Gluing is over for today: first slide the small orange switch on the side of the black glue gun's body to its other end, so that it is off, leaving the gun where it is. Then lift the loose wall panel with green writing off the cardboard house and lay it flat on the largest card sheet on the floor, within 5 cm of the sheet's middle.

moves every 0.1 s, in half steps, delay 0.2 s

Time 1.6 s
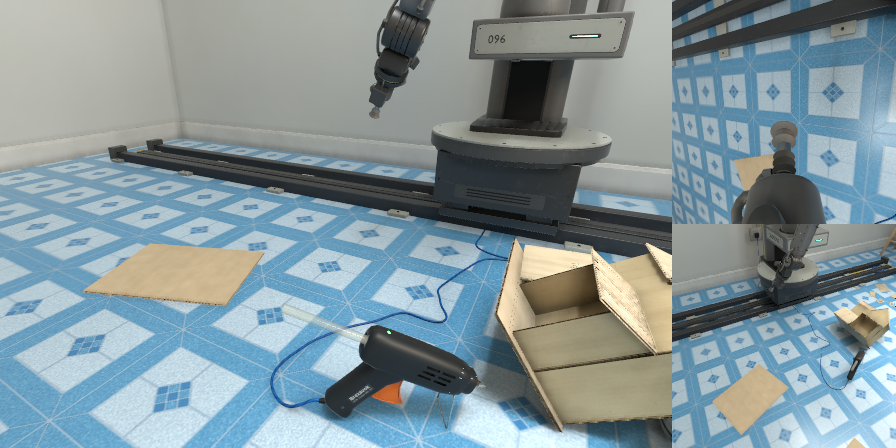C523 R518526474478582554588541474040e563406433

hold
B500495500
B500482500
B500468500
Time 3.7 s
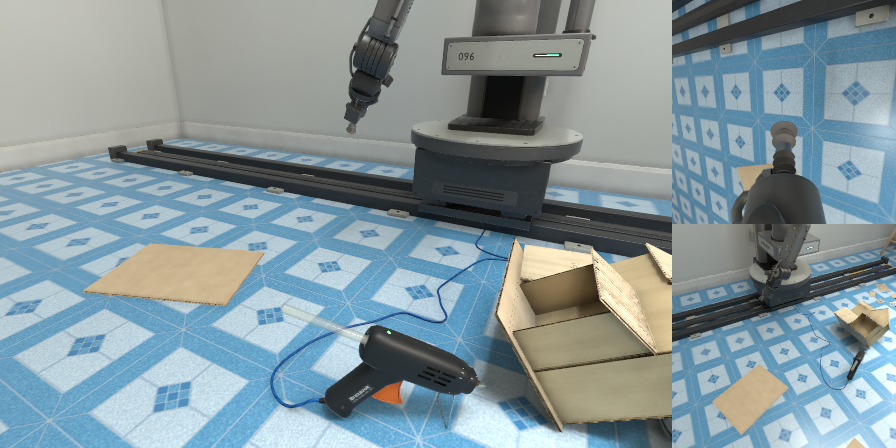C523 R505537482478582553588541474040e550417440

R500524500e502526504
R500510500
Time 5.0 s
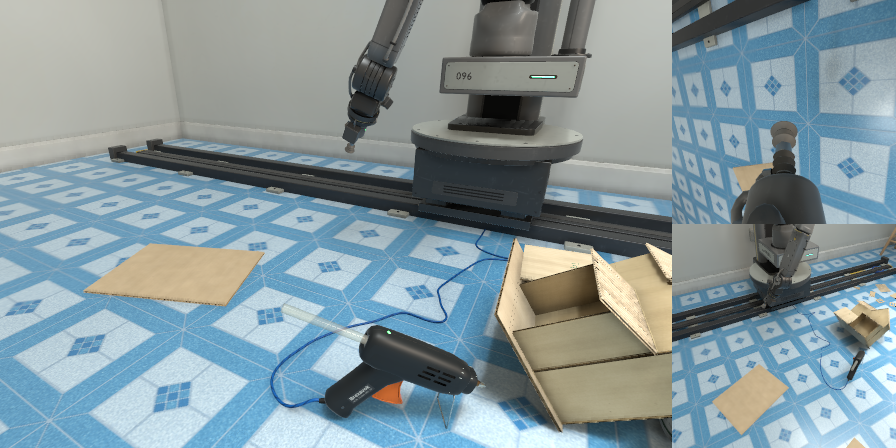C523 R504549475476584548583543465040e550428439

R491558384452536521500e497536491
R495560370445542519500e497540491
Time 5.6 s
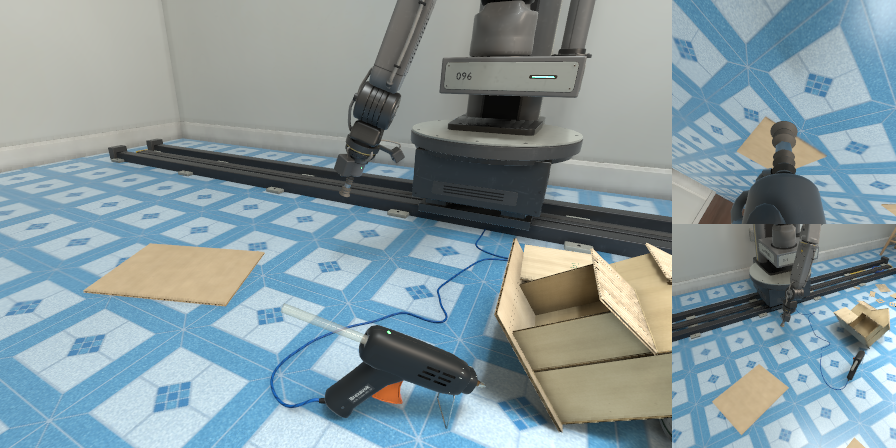C523 R501566436469595509548524415040e550440436

R529534322418568486500e502552494
R529520337422568480500e504552493
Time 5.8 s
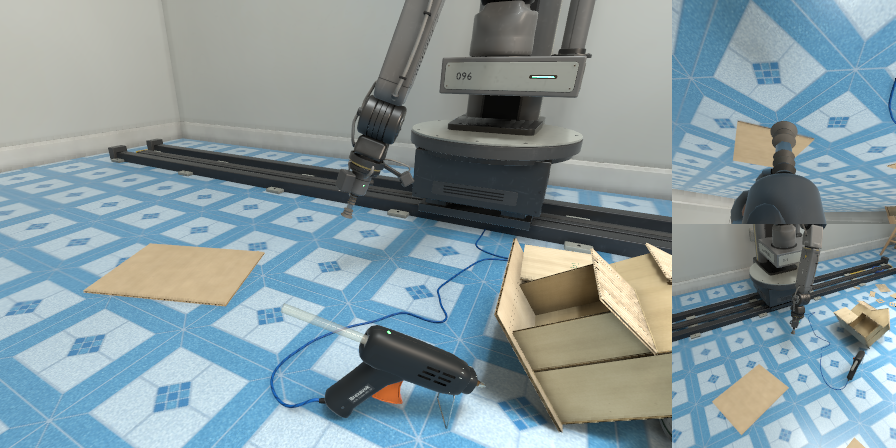C523 R502571420468595492529502404040e550446435

R529508351424564474500
R528498363427560469500e504548498
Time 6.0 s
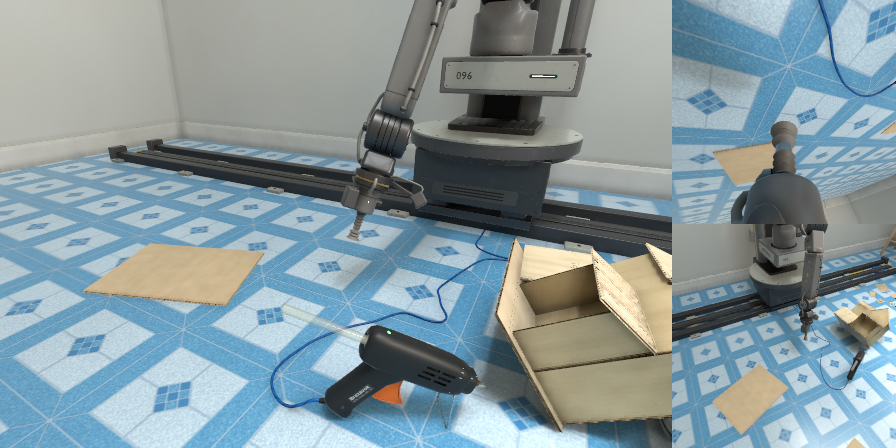C523 R506575400469591472502471404040e551451434

R526490378431556464500e506546499
R524482391436550463500e503540502
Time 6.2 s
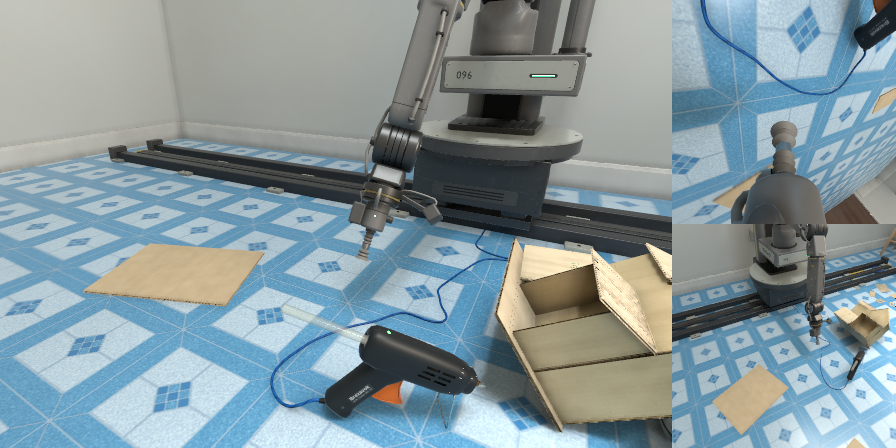C523 R508575388469586458482452414040e550454435

R515476409442544464500e504538501
R512478427448536466500e507534500
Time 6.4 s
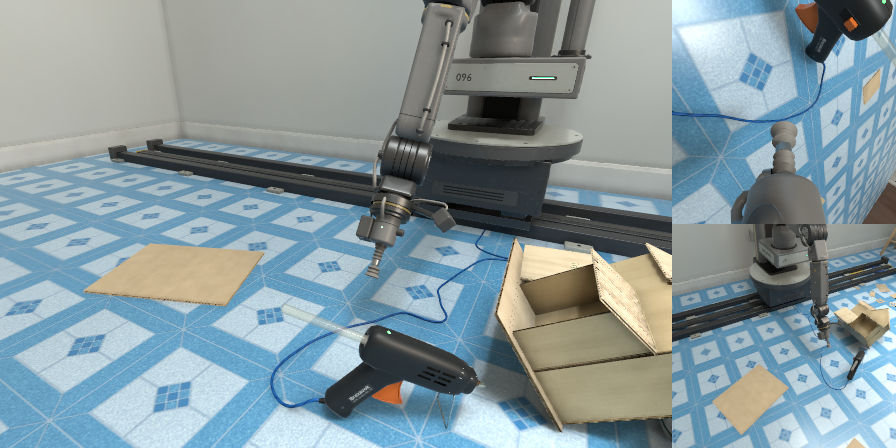C523 R512574371470575441453434441040e551461434

R510478442456530469500e503528502
R507482457467524473500e501522503
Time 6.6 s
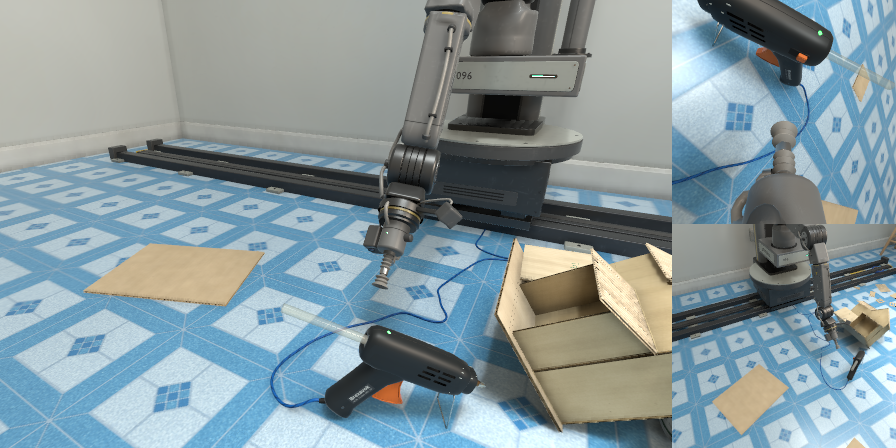C523 R513571362469565431436432464040e552465434

R503486471476516482500e501516503
R500490481483510489500e501510503
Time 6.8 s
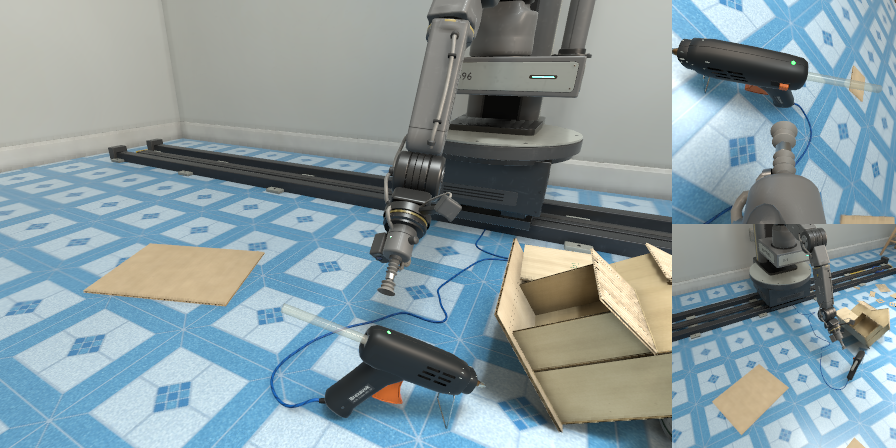C523 R514569356468558425426436482040e552467435

Re503504499
hold
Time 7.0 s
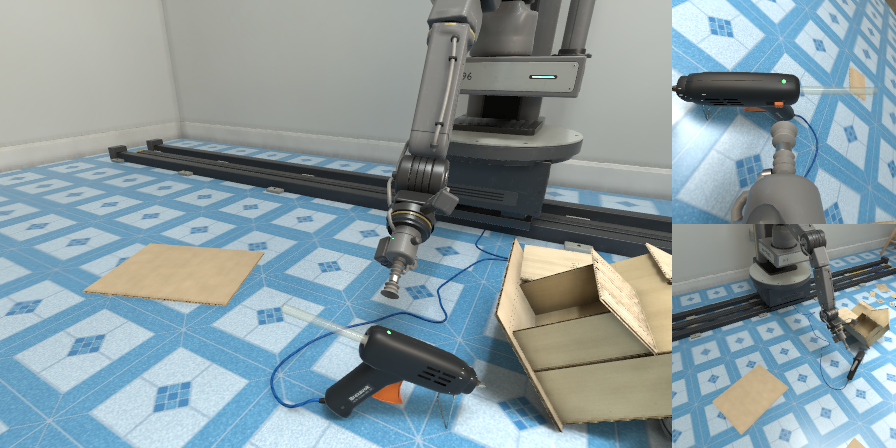C523 R514568353468554422421439491040e553468435

hold
R491508477491500499500
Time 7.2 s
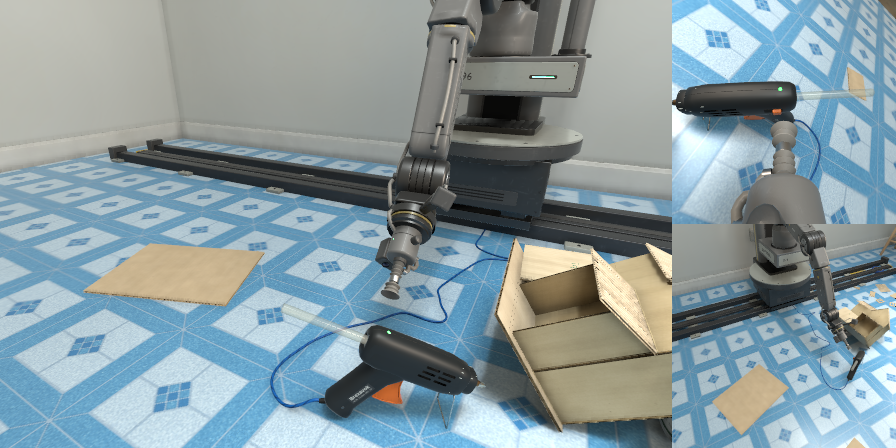C523 R514567353467553422420440493040e553468435

R482514455482502498500
R481514456484502499500
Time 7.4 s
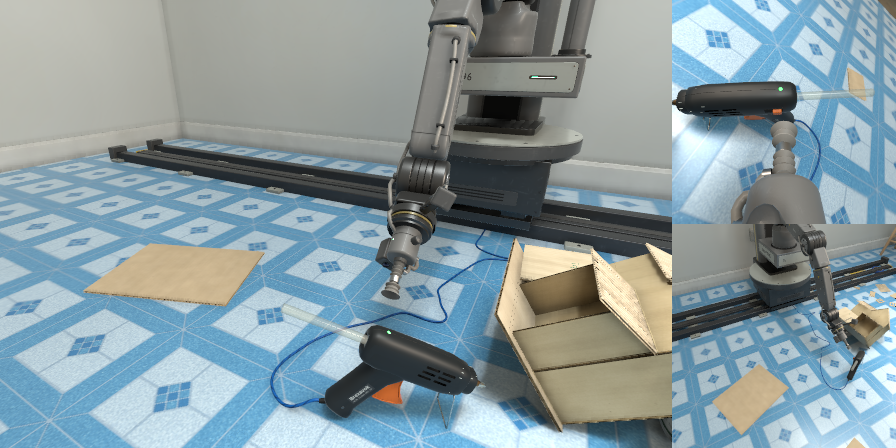C523 R514567352467552421420440493040e553472435

R486510467488500499500
R490512479493500500500
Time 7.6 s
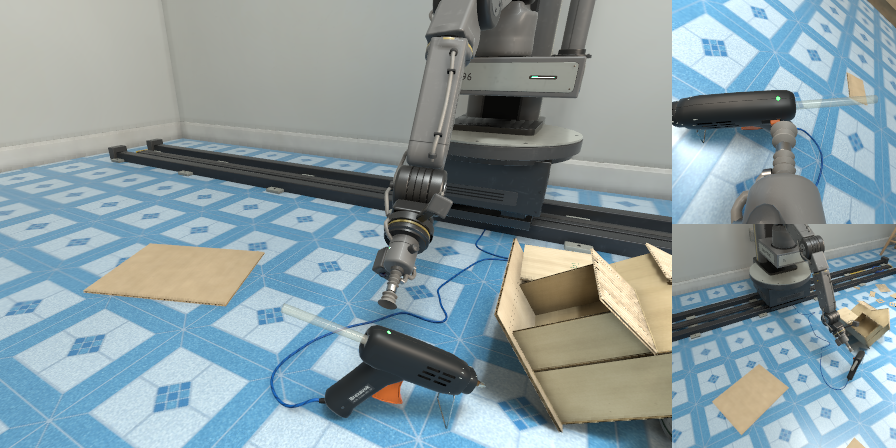C523 R512569347467547418420441498040e554481438

R495512489
R499508494
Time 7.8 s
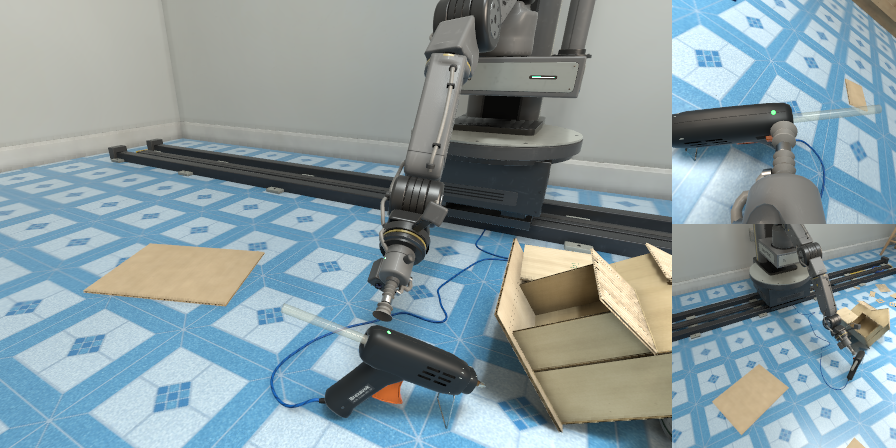C523 R511570344467545417420441500040e555485439

R500506500
R501508503
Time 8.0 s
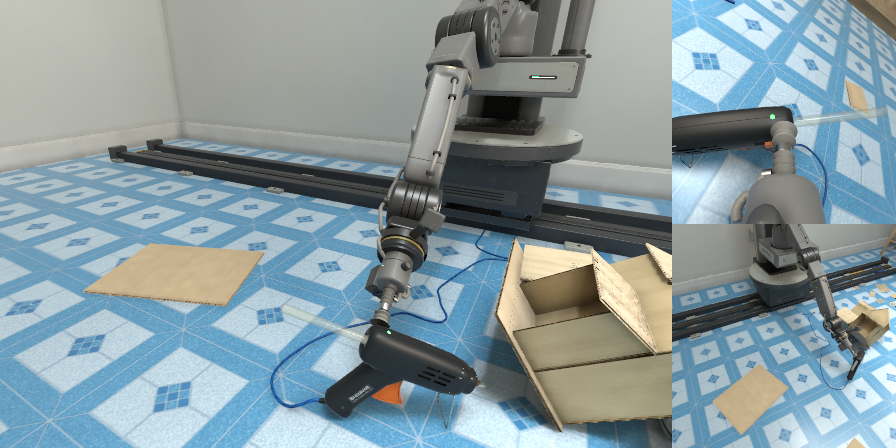C523 R510571343467544416420441501040e558492441

R501508503
R502508504
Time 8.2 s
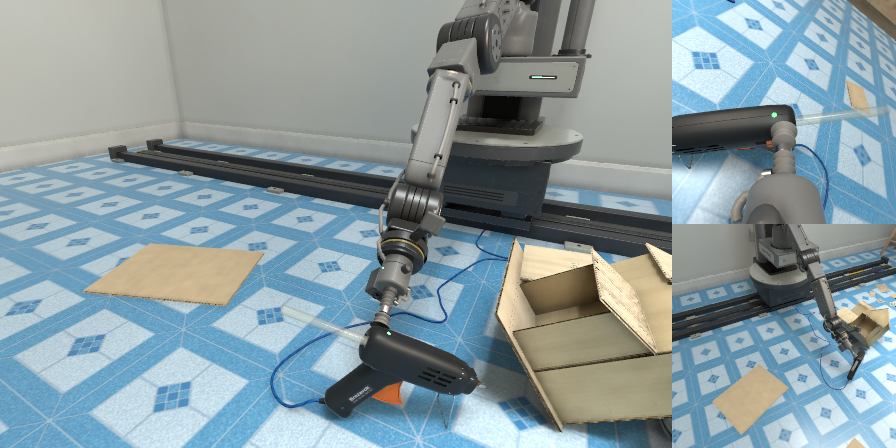C523 R510572343467543416420440501040e558493442

R502508504
R503510502
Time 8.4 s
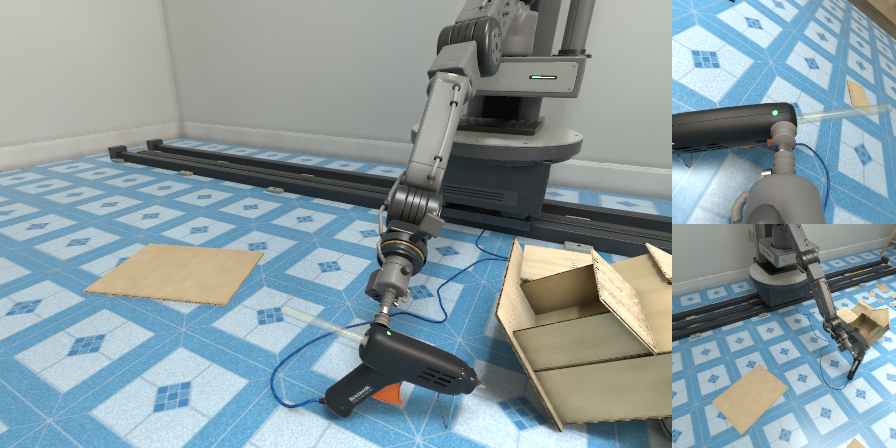C523 R510573343467543416420440501040e558494442

R506510502
R509508501
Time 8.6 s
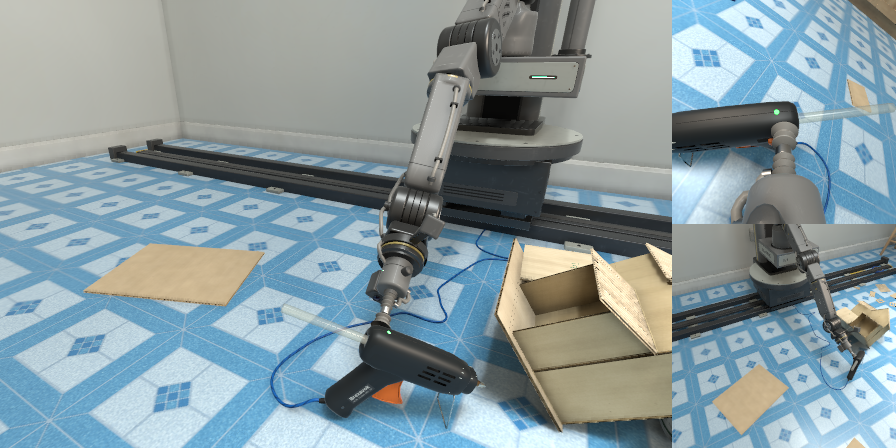C523 R510573343467543416420440501040e559495443

R509506501
R508508503
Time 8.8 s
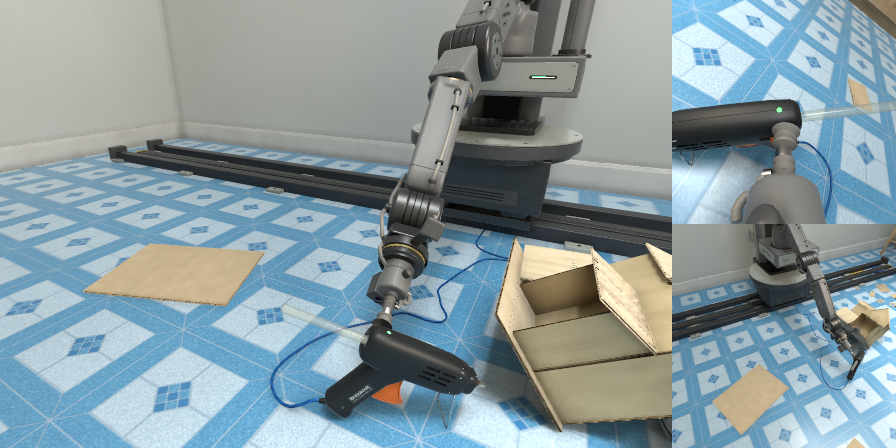C523 R511574343467543416420440501040e559495442

R506508502
R504506501
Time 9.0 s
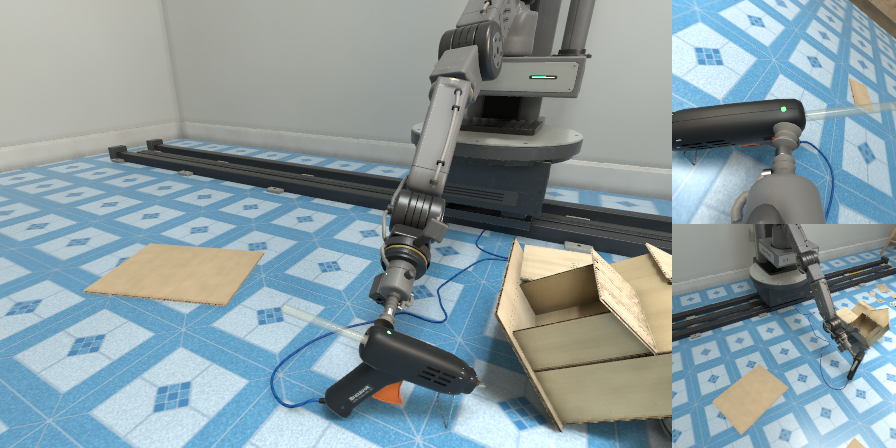C523 R512574343467543416420440501040e559495442

hold
hold
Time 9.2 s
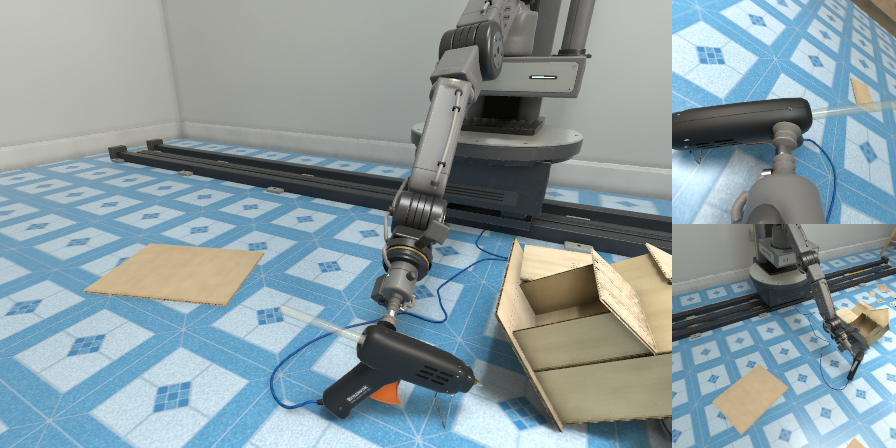C523 R512575343467543416420440501040e559495442

R503498502
R505490503
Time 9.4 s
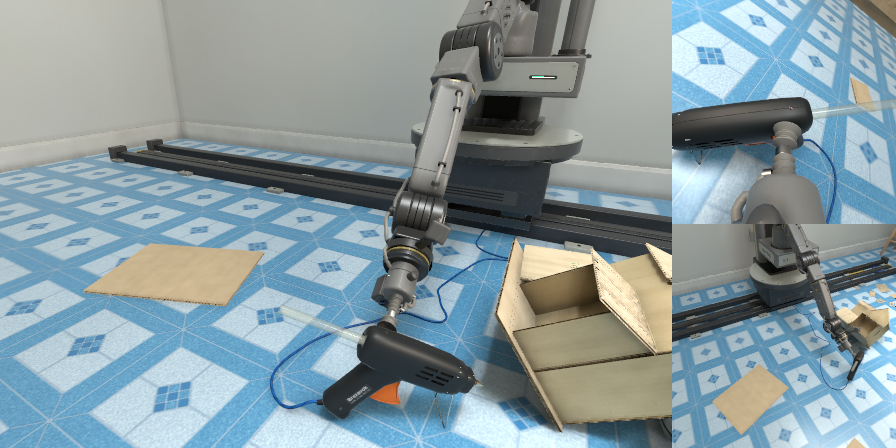C523 R512575343467543416420440501040e559495442

R510476514507502500500
R516466527517506499500
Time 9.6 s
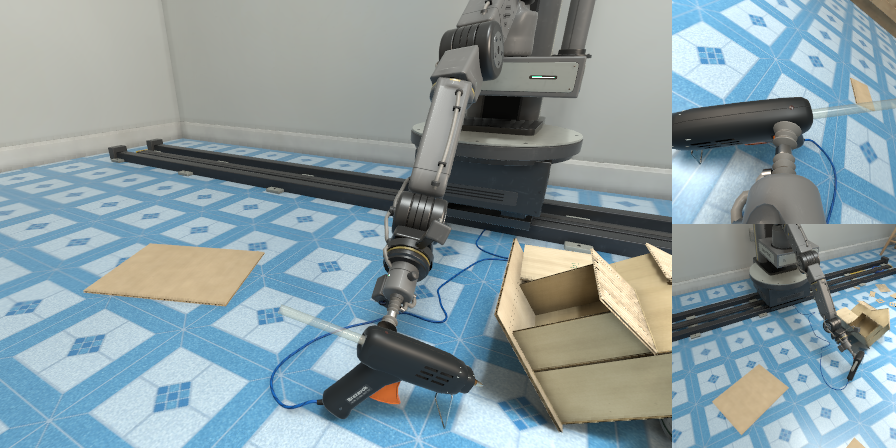C523 R513574344467543416420440501040e558492441

R532456543522506495500
R553450554527506489500e503356463
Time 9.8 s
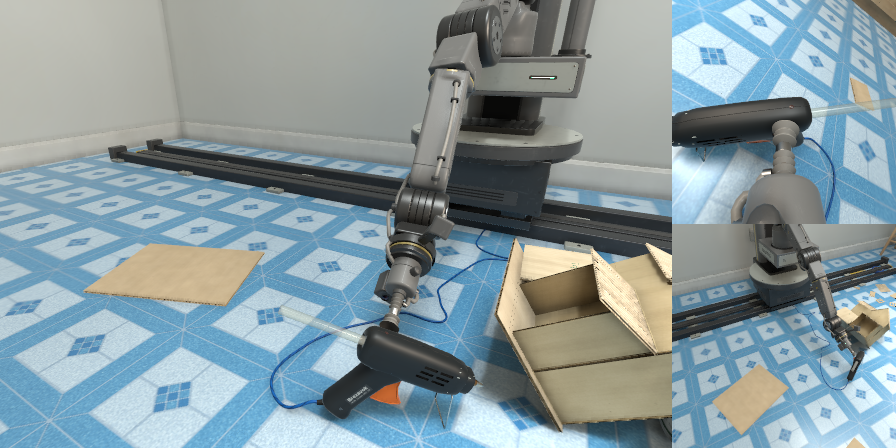C523 R514571346466546418420440500040e554479437

R567446559525506483500
R574448559525506480500
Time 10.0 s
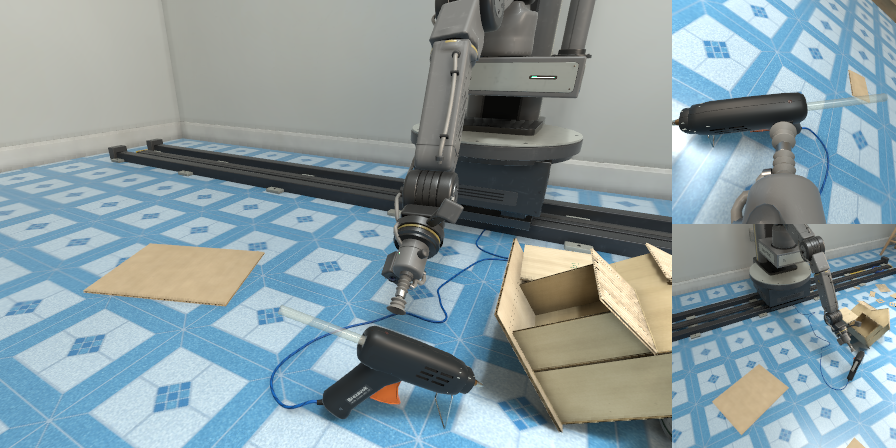C523 R518567351466554423418443496040e554463433

R578452556524506478500
R581454556523506477500
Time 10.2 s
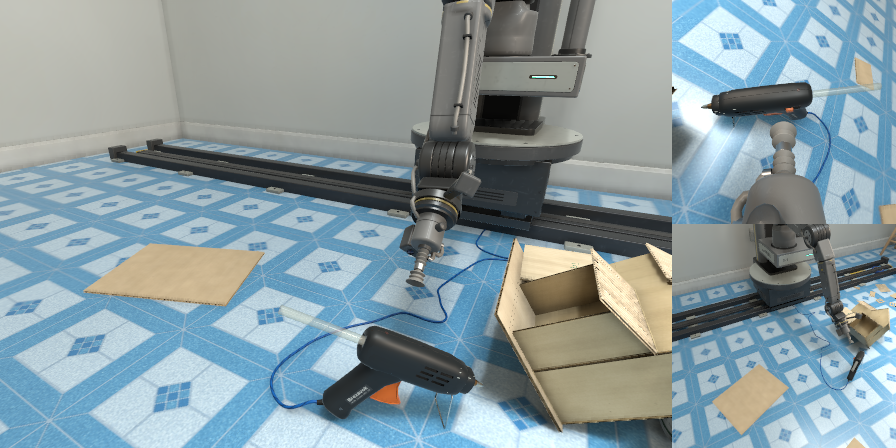C523 R524562356467561428415447494040e555456432

R583462555523506477500e533414500
R586470555523508477500e542426499
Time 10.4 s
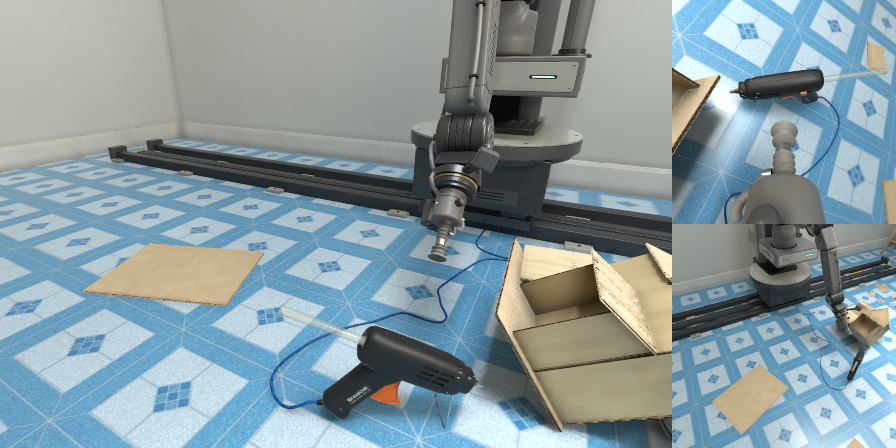C523 R532557362471569434411454492040e557444431

R591480555520510477500e544442498
R593490552520512477500e542454499
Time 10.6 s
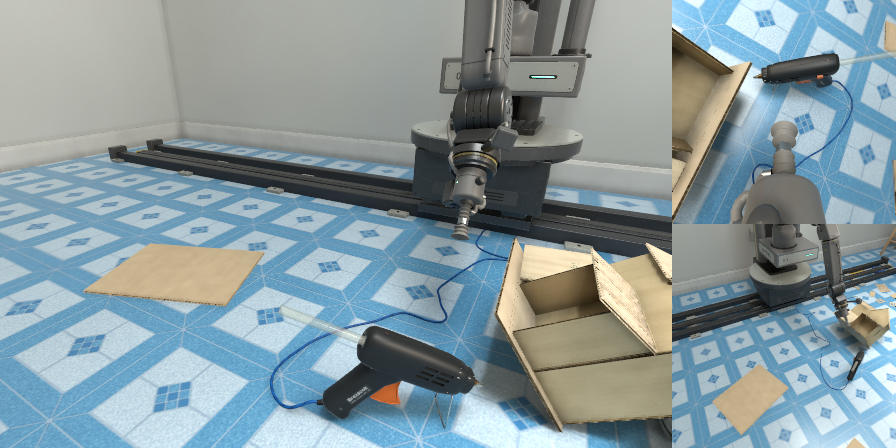C523 R544552369477579443407465490040e562431432

R594498550520514477500e544466495
R595504548518514476500e545476494
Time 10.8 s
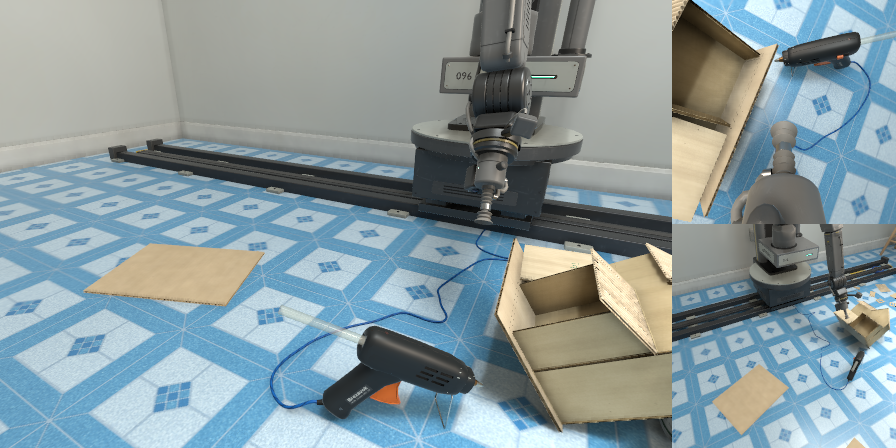C523 R553550375481584449404474492040e567425431

R594512546519514479500e547486490
R594516543520512480500e548492489
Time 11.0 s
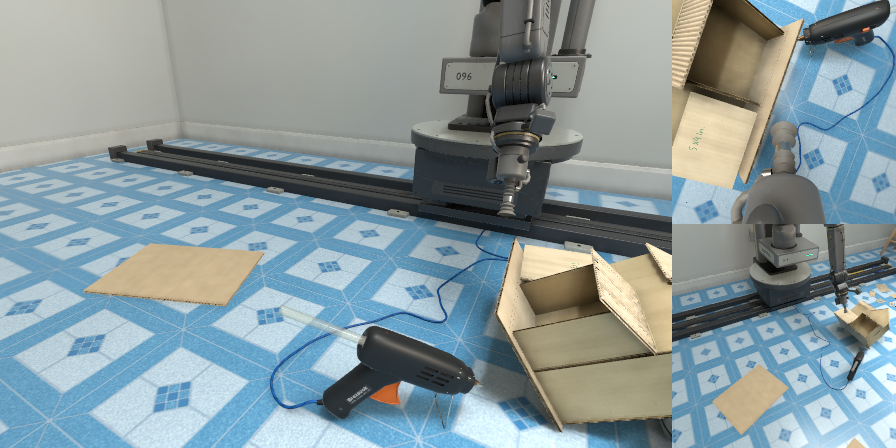C523 R564550381486589456402483496040e572423431

R584524532521506483500
R570534518522500488500
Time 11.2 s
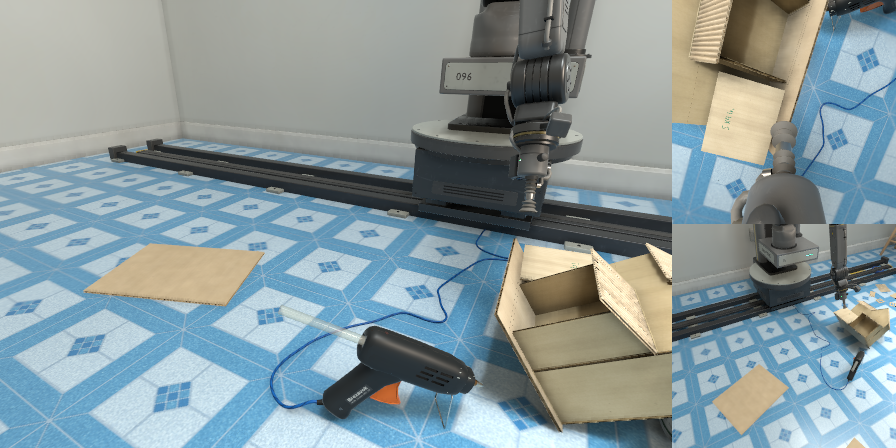C523 R574551386491593463400491500040e577422429

R546528506516498494500
R519512500
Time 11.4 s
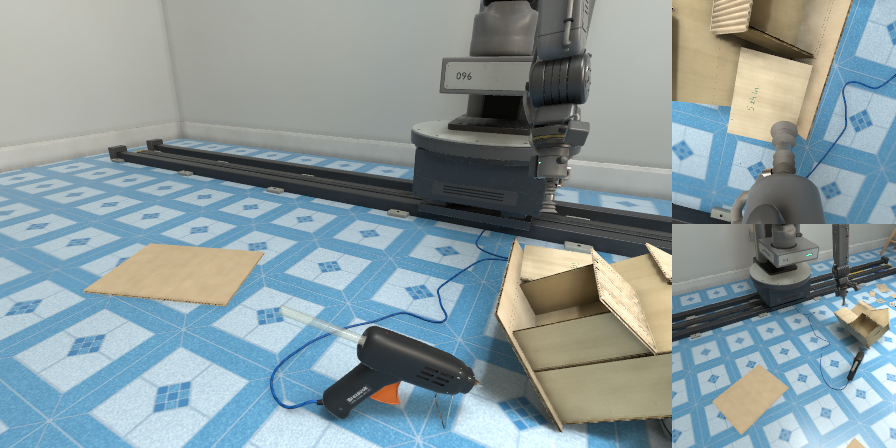C523 R583554389496596471400497501040e583424427

R503502499502500501500
R498500499
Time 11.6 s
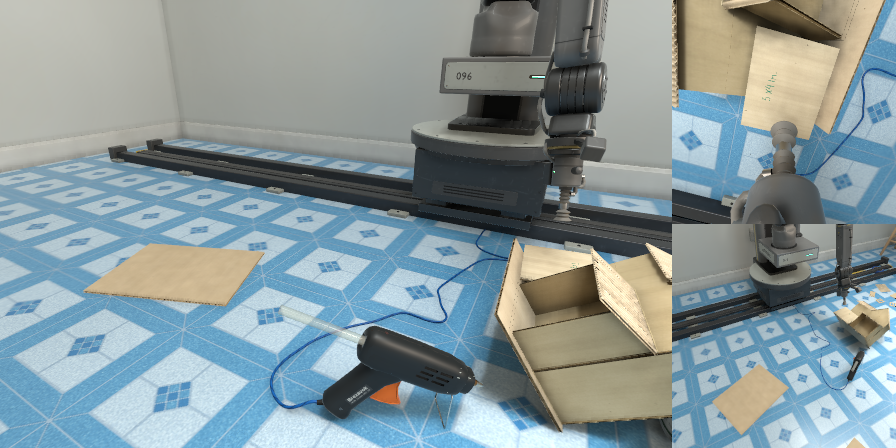C523 R587557389498597476400498500040e586425426

hold
R500500500500500500460
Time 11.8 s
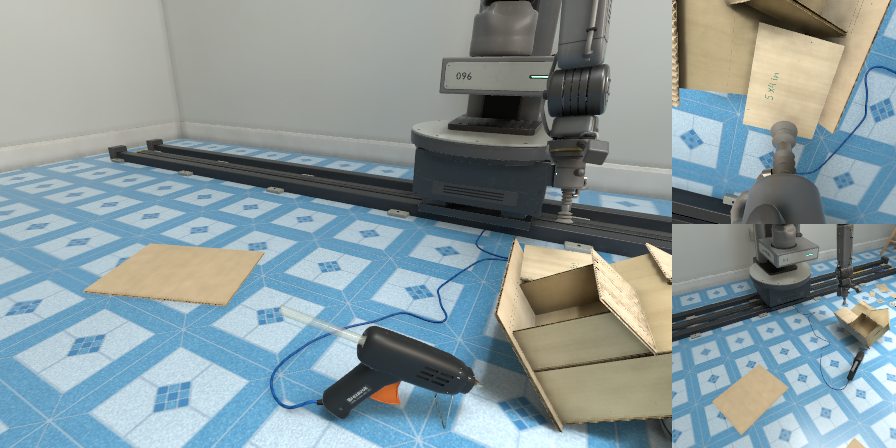C523 R587557389498597476400498500040e587425426

R499512497509500497500
R499530494521500494500
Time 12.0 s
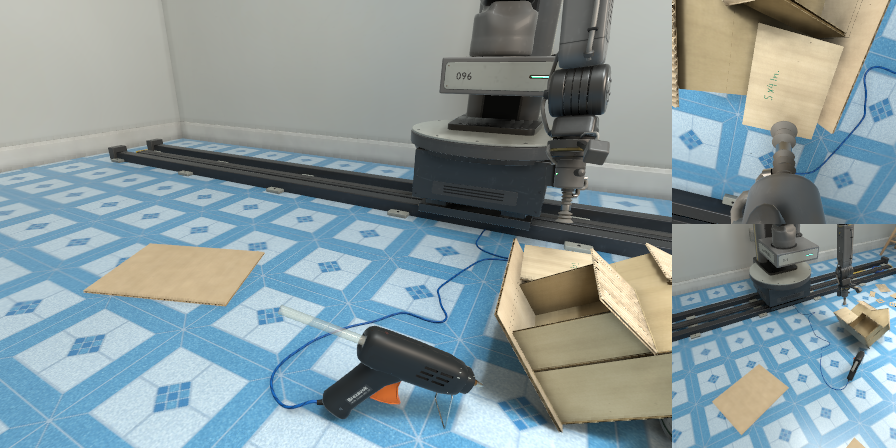C523 R587557389498597476400498500040e587425426

R500542493528500494500
R500548493529500493500
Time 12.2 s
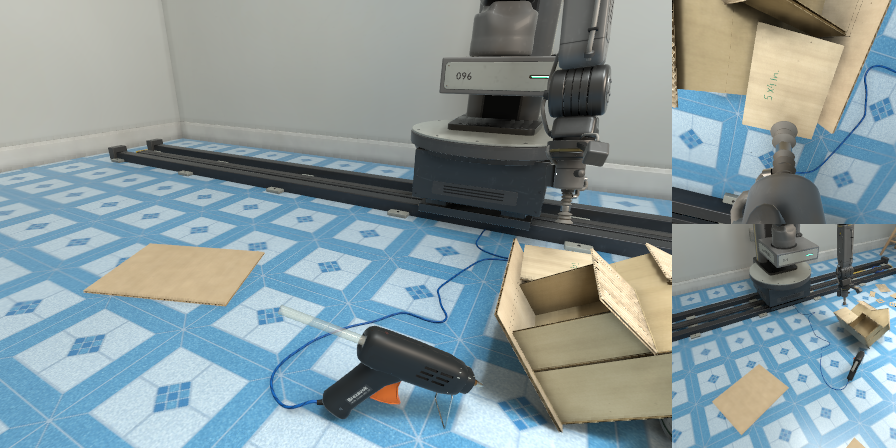C523 R587559389499598481400499500000e591429425

R501546496521500494500
R501542498
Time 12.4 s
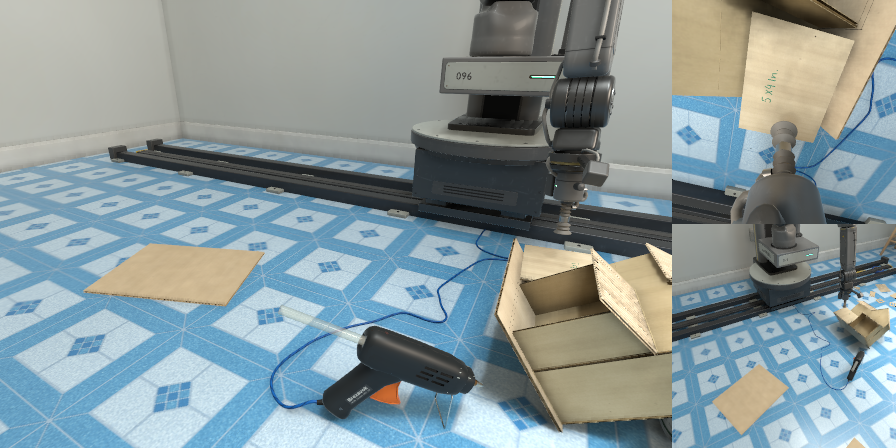C523 R587564388502600492400502500000e597435423

R501532498502500501500
R500520500
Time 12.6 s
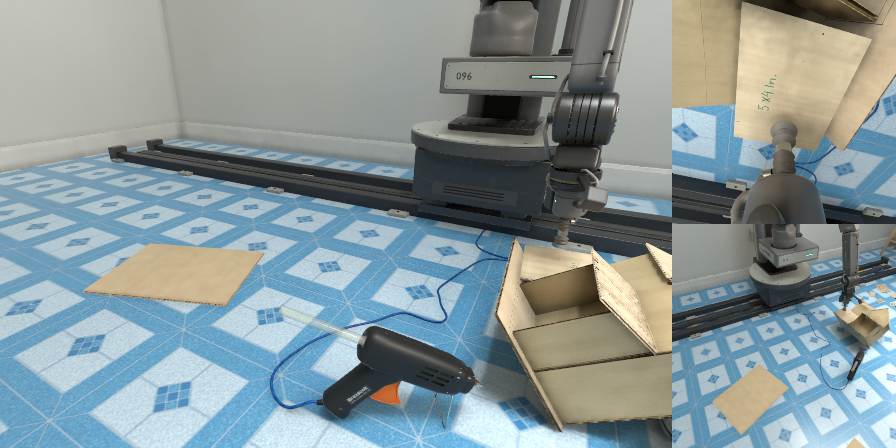C523 R587569388504600498400504501000e598441422

R500510500500500500500
hold
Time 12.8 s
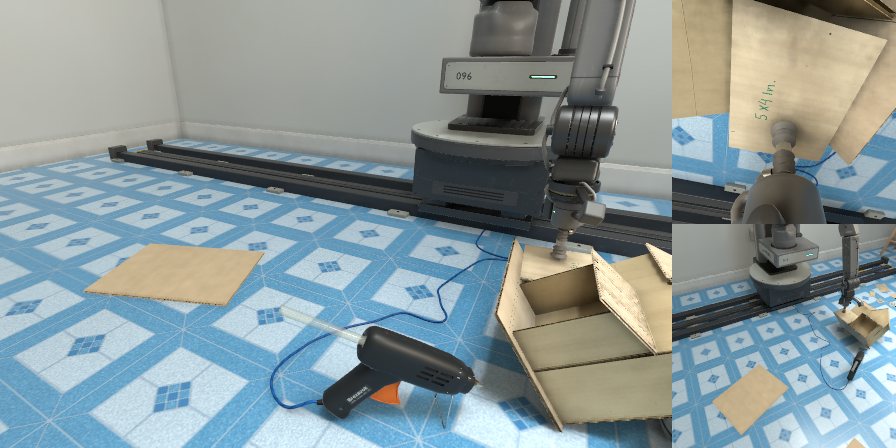C523 R587572387503600499400503501000e598443421

hold
R502476501
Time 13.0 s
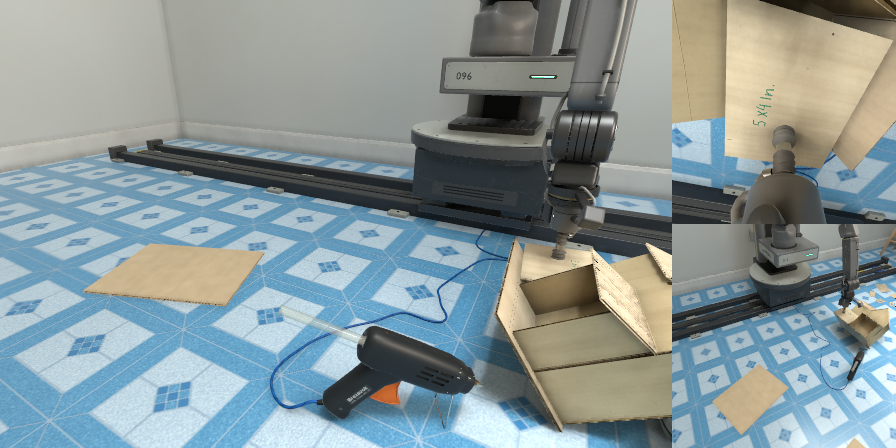C523 R587573387503600499400503501000e598443421

R499448504
R491428506496502502500
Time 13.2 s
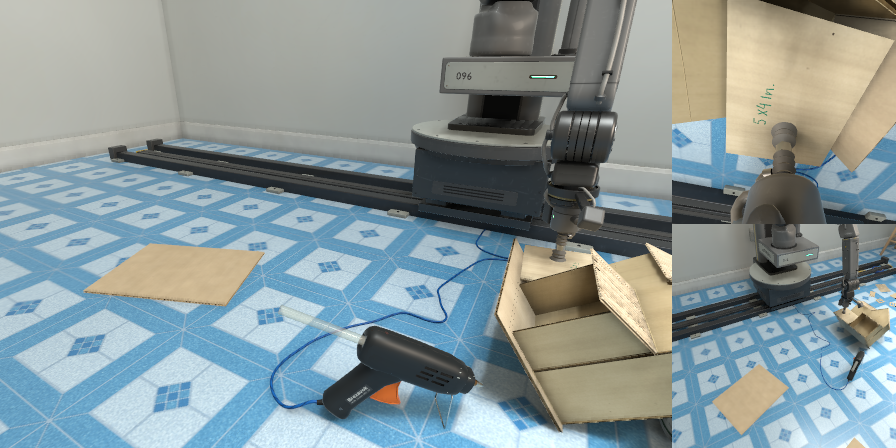C523 R587572388503600499400503501000e598441422

R480422508491504503500
R456438509484508506500
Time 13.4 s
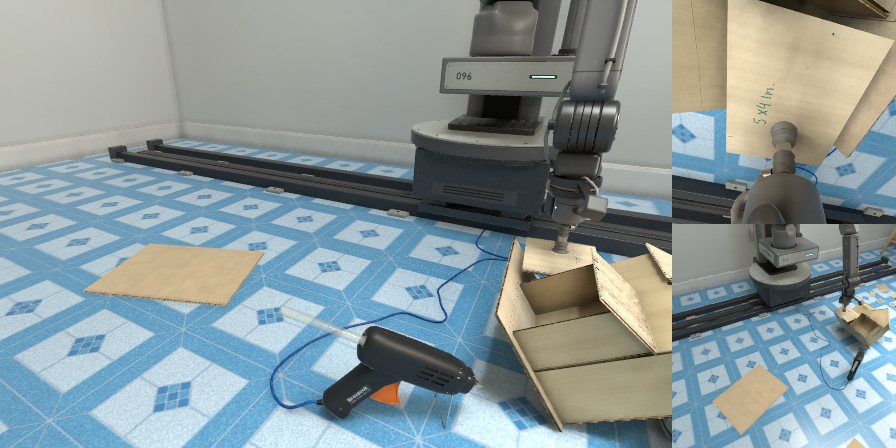C523 R587565388503600498400503501000e598434423

R433464511476510511500
R424484510473512511500
